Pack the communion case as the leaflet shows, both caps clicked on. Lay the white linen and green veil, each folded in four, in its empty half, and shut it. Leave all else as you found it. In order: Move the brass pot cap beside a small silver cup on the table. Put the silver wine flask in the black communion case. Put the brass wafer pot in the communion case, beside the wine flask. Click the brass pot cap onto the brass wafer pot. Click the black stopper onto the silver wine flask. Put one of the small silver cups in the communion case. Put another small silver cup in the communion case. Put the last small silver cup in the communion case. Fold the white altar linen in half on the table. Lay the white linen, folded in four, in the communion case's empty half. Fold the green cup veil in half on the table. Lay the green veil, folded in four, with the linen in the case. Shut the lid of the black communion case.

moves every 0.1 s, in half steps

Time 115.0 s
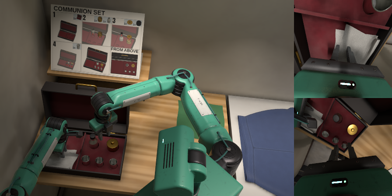C548 R470795452500600500577500564030e552750495 L419836453500600499490499400024e405770363

L490502530
L491502527
L491502527
L492502526
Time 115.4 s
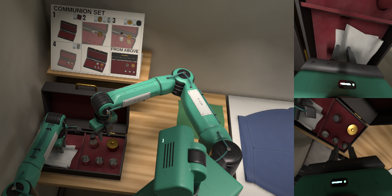C548 R470795452500600500577500564030e552750495 L416836459500600499490499400024e408770368

L493502523
L495502514
hold
L500502500
hold
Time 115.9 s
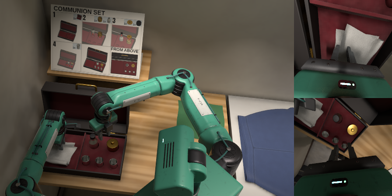C548 R470795452500600500577500564030e552750495 L415836463500600499490499400024e410770371

hold
L502480499
L500458497501500502506
L502442489e488468491
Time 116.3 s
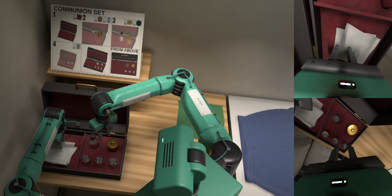C548 R470795452500600500577500564030e552750495 L415832463500600499490499400029e409768371

L505436474
L508432451
L509432433
L510432424
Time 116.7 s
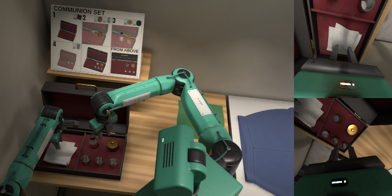C548 R470795452500600500577500564030e552750495 L417818453499600500490500400030e403761361

L512434423
L510434424e475472444
L512432426e478466444
L511438429
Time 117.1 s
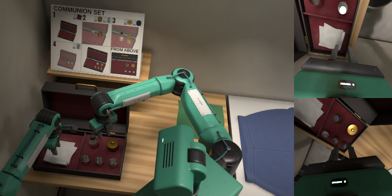C548 R470795452500600500577500564030e552750495 L419802435499600500490500400030e397754347

L510446437
L508458454
L507472470
L504486485
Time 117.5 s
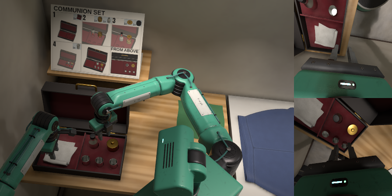C548 R470795452500600500577500564030e552750495 L420795427499600500491500400030e394751339

hold
hold
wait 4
L504500499
hold
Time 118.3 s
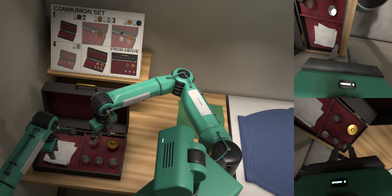C548 R470795452500600500577500564030e552750495 L420795426500600500491500400030e394751338

L503498500
hold
hold
B499500498
B497498490
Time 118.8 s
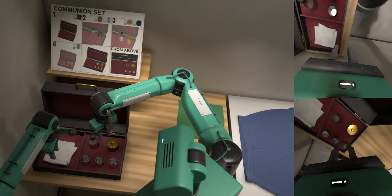C548 R470795452500600500577500564030e552750494 L420795427500600500490500400030e394751339

B495496479
B492494468
B489493458
B486491449
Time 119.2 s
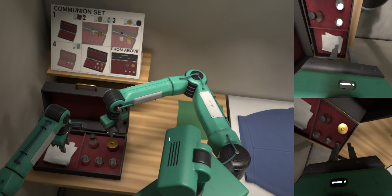C548 R481795457500600500582500558030e570750493 L430795435500600500483500401030e398751352

B484490440
B483489433
B481488428
B480487425
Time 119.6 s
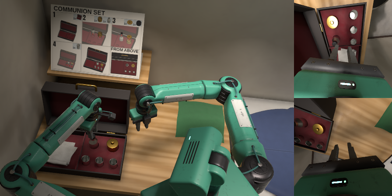C548 R516795466500600500592500539030e607750483 L461795456500600500462500407030e411751379

B479487422
B479487420
B479487421
B480487424
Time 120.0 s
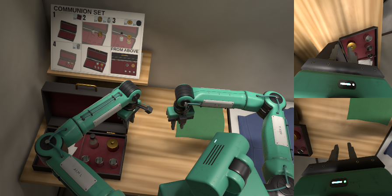C548 R551795467500600500598500519030e648750462 L495795469500600500444500417030e433751407

B481488429
B483489434
B485490441
B487492449
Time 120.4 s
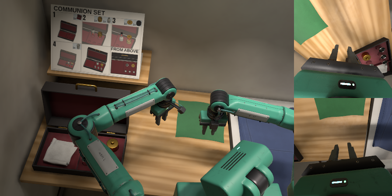C548 R586795461500600500600500498030e678750438 L531795475499600500428500431030e457751427

B489493458
B492494468
B495496480
B498499491
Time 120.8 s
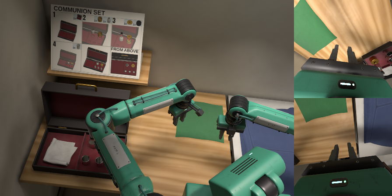C548 R605795455500600500599500486030e691750423 L553795475499600500420500440030e470751435

hold
hold
hold
hold
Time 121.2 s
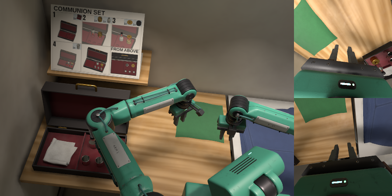C548 R605795455500600500599500486030e691750423 L552795475500600500420500440030e470751435

R503506500500508500500 L502516503500490500500
R504516505500518500500 L504538515500480500500
R504528515500528500500 L509556536500472500500
R506534528500534500500 L512562556500466500500
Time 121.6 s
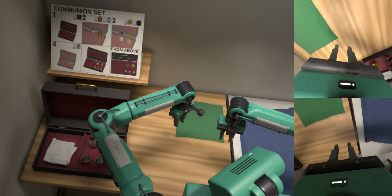C548 R605797456500600500597500477030e691752423 L553800477500600500426500433030e472754436

R510536540500536500500 L516562571500462500500
R513536548500536500500 L518558580502462499500
R514536552501538502500 L518556580503462500500e557522522
R515536556501538502500 L518550577503462500500e563516523
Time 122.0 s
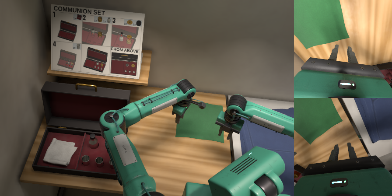C548 R608807467500600500585500448030e690756423 L557816496500600500451500413030e482760441

R517534562500536500500 L518542570500462500500
R516534568500536500500 L515534559500462500500
R518536570502538499500 L513528548503464500500
R518534570502538499500 L511524534503468500500
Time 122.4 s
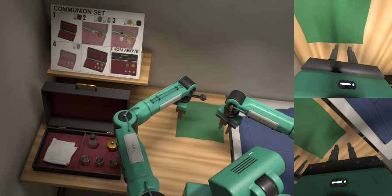C548 R612814480500600499570500429030e686760425 L560824508500600499474499404030e494764444

R516532568503538500500 L507520520502474499500
R516530564501536502500 L502514509502482499500
R515528559500536500500
R512524556502538499500
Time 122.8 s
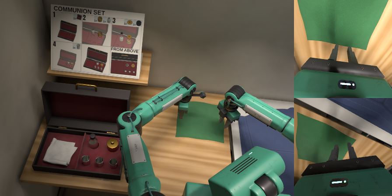C548 R616821494500600499547499412030e679763428 L561828512500600500490500400030e497766444

R512520549503538500500
R510514540503536500500
R507508530500536500500 L502498499
R506504521500538500500
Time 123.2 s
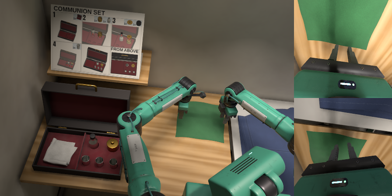C548 R618826505500600499517500402030e672764430 L561828512500600500490500400030e497766444

R502506513502536499500 L500498497
R503508508502532499500
R501508502500522500500
R500508500501514502500
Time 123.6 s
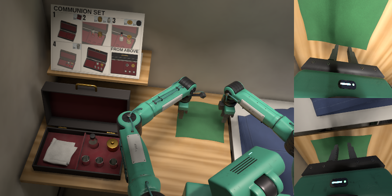C548 R619827508500600500495500400030e670765430 L561828512500600500490500400030e497766444

R499504498501508502500
hold
hold
hold
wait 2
